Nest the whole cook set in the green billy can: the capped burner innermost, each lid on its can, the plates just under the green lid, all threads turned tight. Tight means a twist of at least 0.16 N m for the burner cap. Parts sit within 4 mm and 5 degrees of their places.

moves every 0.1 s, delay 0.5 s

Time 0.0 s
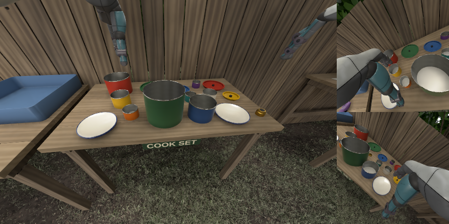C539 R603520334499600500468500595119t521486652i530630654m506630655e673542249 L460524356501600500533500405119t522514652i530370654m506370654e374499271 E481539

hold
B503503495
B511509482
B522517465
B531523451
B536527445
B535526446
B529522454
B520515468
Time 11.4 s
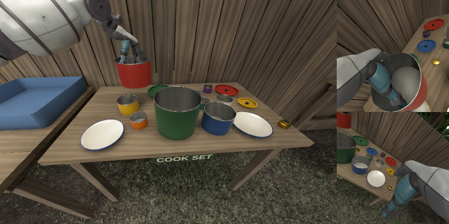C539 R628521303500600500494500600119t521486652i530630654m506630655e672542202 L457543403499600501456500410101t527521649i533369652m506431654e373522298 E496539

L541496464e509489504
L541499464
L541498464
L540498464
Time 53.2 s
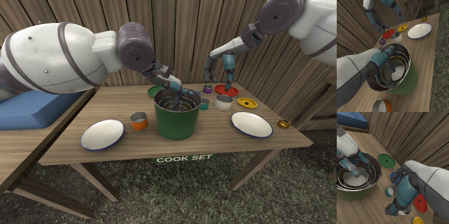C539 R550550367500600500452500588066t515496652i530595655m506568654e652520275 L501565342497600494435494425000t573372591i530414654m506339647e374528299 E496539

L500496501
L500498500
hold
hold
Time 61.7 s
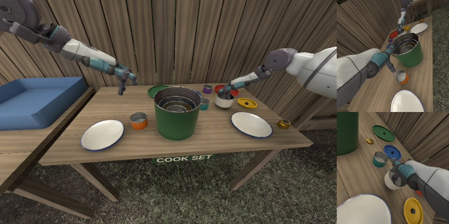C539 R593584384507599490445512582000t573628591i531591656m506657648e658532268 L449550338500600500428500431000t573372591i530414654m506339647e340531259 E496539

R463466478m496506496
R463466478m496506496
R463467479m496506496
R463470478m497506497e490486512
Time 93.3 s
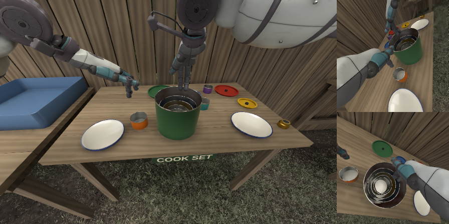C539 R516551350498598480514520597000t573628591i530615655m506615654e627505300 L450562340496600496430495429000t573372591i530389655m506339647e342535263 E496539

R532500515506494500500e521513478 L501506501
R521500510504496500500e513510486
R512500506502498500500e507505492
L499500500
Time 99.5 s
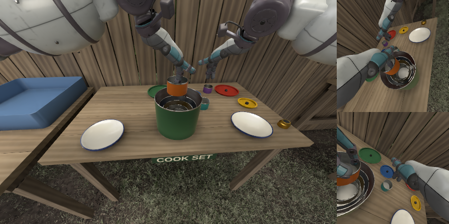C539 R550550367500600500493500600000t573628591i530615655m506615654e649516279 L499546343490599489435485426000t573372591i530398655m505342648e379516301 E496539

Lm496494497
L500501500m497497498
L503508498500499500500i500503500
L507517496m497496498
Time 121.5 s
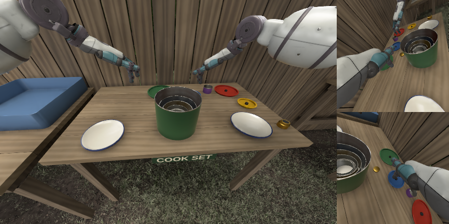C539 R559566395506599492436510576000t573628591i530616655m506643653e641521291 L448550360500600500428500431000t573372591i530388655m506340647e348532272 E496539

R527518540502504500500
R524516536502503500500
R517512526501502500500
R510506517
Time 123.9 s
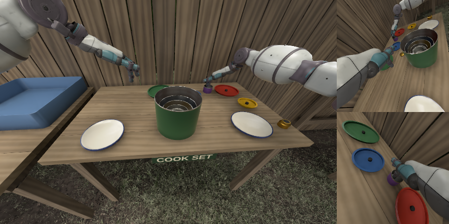C539 R584595433504600495444506583000t573628591i530616655m506643653e627535306 L448550360500600500428500431000t573372591i530388655m506340647e348531272 E496539

hold
Ri500493501
Ri501493500
Ri501493500
Rm499501500
Rm498503499
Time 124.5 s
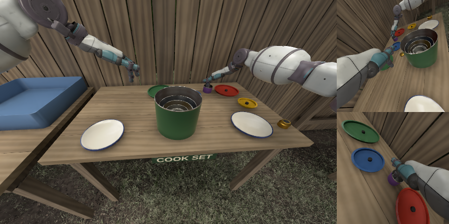C539 R584595433504600495444506583000t573628591i530613655m506643653e626535306 L448550360500600500428500431000t573372591i530388655m506340647e348531272 E496539

Rm497505499
Rm497506498
Rm497507498
hold
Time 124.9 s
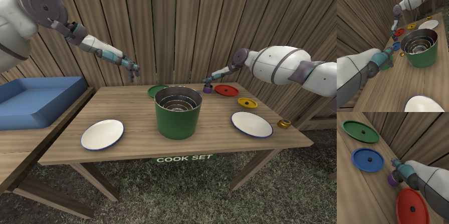C539 R584595433504600495444506583000t573628591i530608656m507641653e626535306 L448550360500600500428500431000t573372591i530388655m506340647e348531272 E496539

Rm497506498
R500499500
R499490499m498504498
R497480496
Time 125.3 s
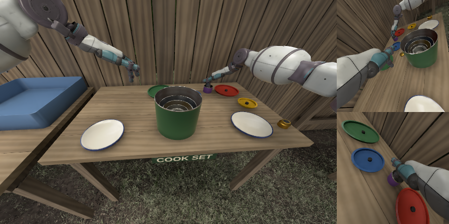C539 R584595433504600495444506583000t573628591i530608656m506642654e626535306 L448550360500600500428500431000t573372591i530388655m506340647e348531272 E496539

R490470487
R483466476
R477467467
R472471462e520486480
R471473461e518488481
R471474461e515487483
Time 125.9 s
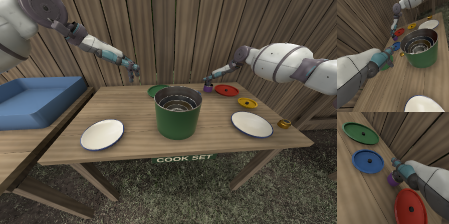C539 R583590431504600495444506583000t573628591i530608656m505642653e628531304 L448550360500600500428500431000t573372591i530388655m506340647e348531271 E496539

R471474460e512487485
R470473460499500501500e510488487
R471474460e508490489
R470473460
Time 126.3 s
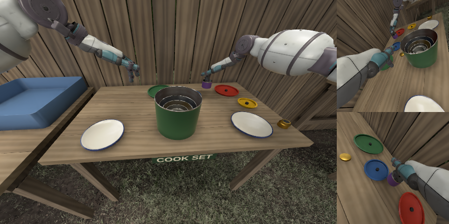C539 R572576417504600496444506583000t573628591i530608656m505642653e637525296 L448550360500600500428500431000t573372591i530388655m506340647e348532272 E496539

R471473460
R471473461
R470474460
R470476460e500488496
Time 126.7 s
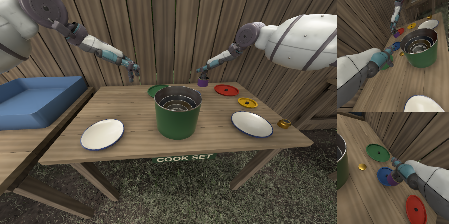C539 R560565400504600496444506583000t573628591i530608656m505642653e642519290 L448550360500600500428500431000t573372591i530388655m506340647e348532272 E496539

R469481459e499491498
R468487457e498491499
R467493456e498490499
R467498456e496490501
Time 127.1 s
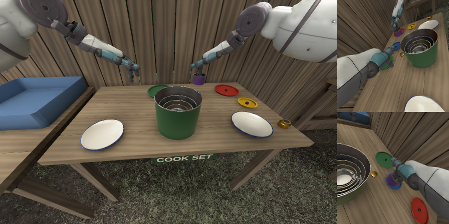C539 R547553383504600496445506583000t573628591i530608656m505642653e643512286 L448549360500600500428500431000t573372591i530388655m506340647e348531272 E496539

R469500457e495491502
R472501461e494491503
R480502472e494494504
R487501483
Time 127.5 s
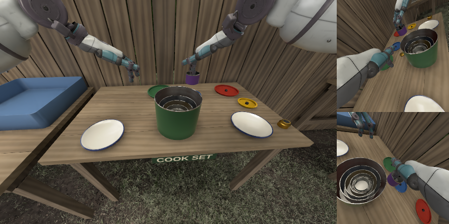C539 R533546364504600496445506583000t573628591i530608656m505642653e643508285 L448550360500600500428500431000t573372591i530388655m506340647e348531272 E496539

R493502491
R497501496
R499500498
R499500499499500500500
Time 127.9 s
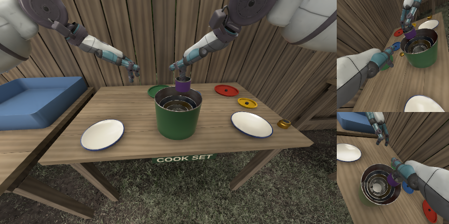C539 R521546347504600496444506583000t573628591i530608656m505642653e640505286 L448550360500600500428500431000t573372591i530388655m506340647e348531272 E496539

hold
R500500500
hold
hold
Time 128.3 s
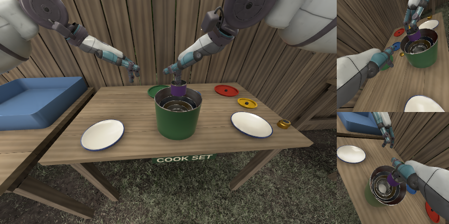C539 R518547343504600495444506583000t573628591i530608656m505642653e640504286 L448550360500600500428500431000t573372591i530388655m506340647e348532272 E496539

R499509501i500497500m499503499
R499520501501500500500
R499533501e502513503
R500541500e502518504
R500545500e503520504
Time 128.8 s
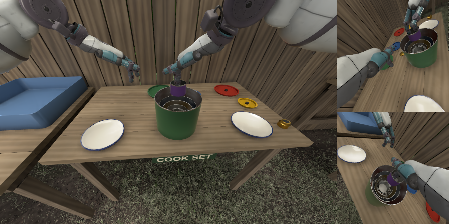C539 R518547343504600494444507583000t573628591i530608656m505642653e639504287 L448550360500600500428500431000t573372591i530388655m506340647e348532272 E496539

R500544500m500502499e502519504
R500537499e502515503
R500530499e500513503
R500525499i500498500e501511502
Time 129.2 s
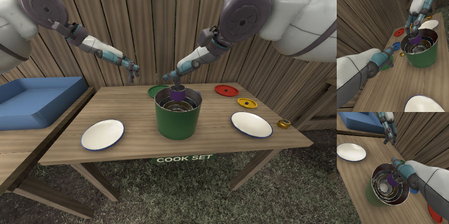C539 R517557344504600495444506583000t573628591i530608655m505642653e640509288 L448550360500600500428500431000t573372591i530388655m506340647e348532272 E496539

R500523499e501511502
R501522498e501510501
R502521498m499502500e502509500
R502517497e501508500
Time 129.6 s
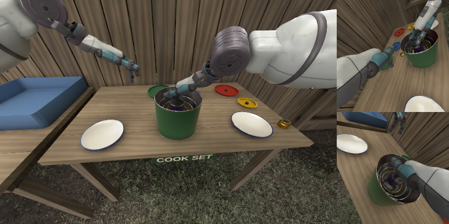C539 R517575343504600495445506583000t573628591i530607655m506641653e641516289 L448550360500600500428500431000t573372591i530388655m506340647e348532271 E496539

R501510498e500504500
R500505499e501503500
hold
hold
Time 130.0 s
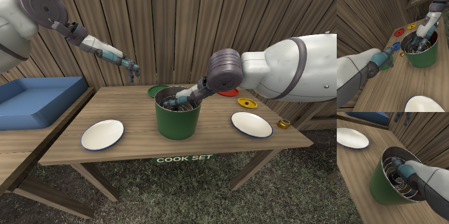C539 R518585343504600495445506583000t573628591i529607655m506642653e641520290 L448550360500600500428500431000t573372591i530388655m506340647e348532272 E496539

hold
Ri500502500
Ri500504500
Ri500504500
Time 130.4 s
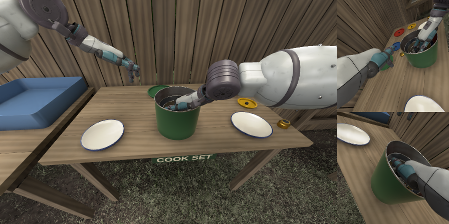C539 R518589343504600496445506583000t573628591i529608655m506641654e642522290 L448550360500600500428500431000t573372591i530388655m506340647e348532272 E496539

Ri500504500
Ri500503500
Ri500503500
Ri500502500
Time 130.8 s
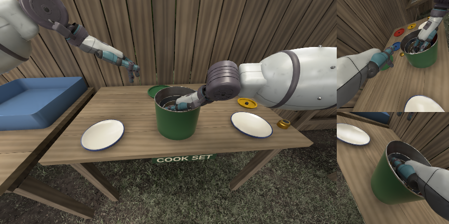C539 R518589343504600496445506583000t573628591i529610655m506642653e642522290 L448550360500600500428500431000t573372591i530388655m506340647e348532272 E496539

Ri500502500
Ri500502500
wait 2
R501492499
R502481498
R501469498
R500459499i500501499e499484496
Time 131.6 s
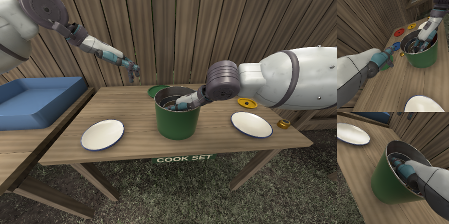C539 R518590343504600495445506583000t573628591i529617655m505643653e642522290 L448550360500600500428500431000t573372591i530388655m506340647e348532272 E496539

R500452500e500482495
R500451501e498481496
R500455501500500499500e498482497
R500463500
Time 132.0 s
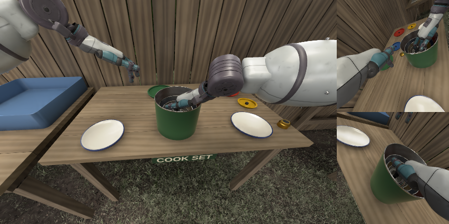C539 R518582342504600496444506583000t573628591i529617655m505643653e642518288 L448550360500600500428500431000t573372591i530388655m506340647e348532272 E496539

R500474500
R500484501
R500492501
R500495500
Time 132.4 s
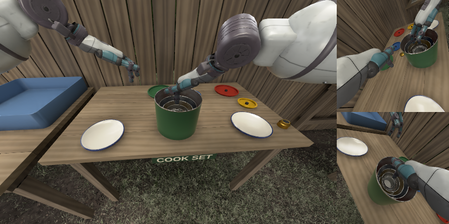C539 R518561342504600496444506583000t573628591i530618654m505643653e642510287 L448550360500600500428500431000t573372591i530388655m506340647e348532272 E496539

hold
R500499500
hold
hold
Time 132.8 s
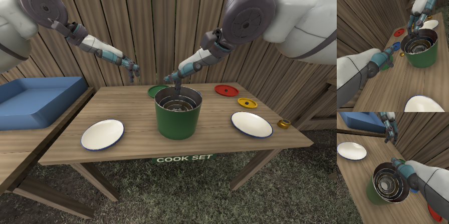C539 R518553342505600496444506583000t573628591i530618654m505643653e641506286 L448550360500600500428500431000t573372591i530388655m506340647e348531272 E496539

Rt503498502
Rt520480513i501504500m500498500
Rt526445536i502504501m502494501
Rt501410553i504510499m503490501
Rt450390550i503507499m504490501
Rt426409527m502493501
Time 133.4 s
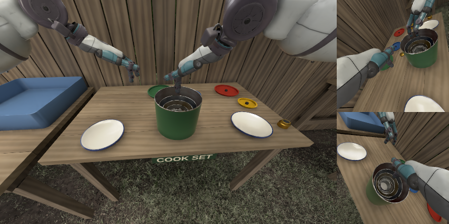C539 R518552342505600496444506583000t574628591i530618654m505643653e641506286 L448550360500600500428500431000t573372591i530388655m506340647e348531272 E496539

Rt447448507i501503500
Rt471477497
Rt489491497
hold
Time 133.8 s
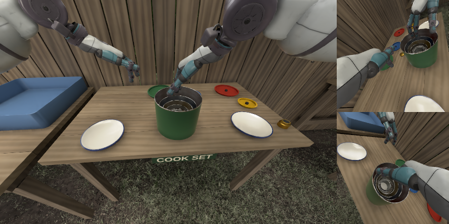C539 R518552342505600496444506583069t581541646i533627654m508634654e641506286 L448550360500600500428500431000t573372591i530388655m506340647e348531272 E496539

R499500504500498500500t498505501i500493501m500496500
R498501511500495501500t499510501i500489501m500493500
R497502520501491501500t500513501i500488501m500490500
R496502530501486501500t500511500i500490500m500490500e494511511
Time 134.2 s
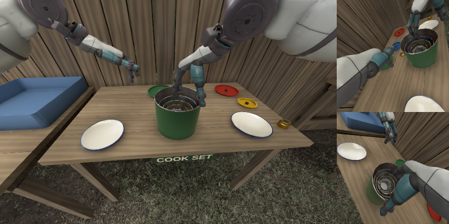C539 R518552342505600496444506583119t524488653i534630653m509630655e641506286 L448550360500600500428500431000t573372591i530388655m506340647e348531272 E496539

R495503537501483501500t500511500i500490500m500489500e491513515
R495504540501482502500t500511500i500489500m500489500e489512516
R495503541501481502500t500511500i500489500m500489500e487514518
R495503541501481502500t500510500i500490500m500489500e484514520
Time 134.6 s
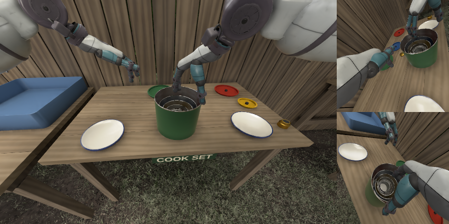C539 R518553346504600496438505578104t521497653i534619655m509624655e640507287 L448550360500600500428500431000t573372591i530388655m506340647e348532272 E496539

R494504541501481502500t500503500i500495500m500490500e480513522
R494503541502481502500t500502500i500497500m500495500e479514522
R495507541501481502500m500499500e476518524
R495512541501481501500t500509499i500495499m500497499e472519525
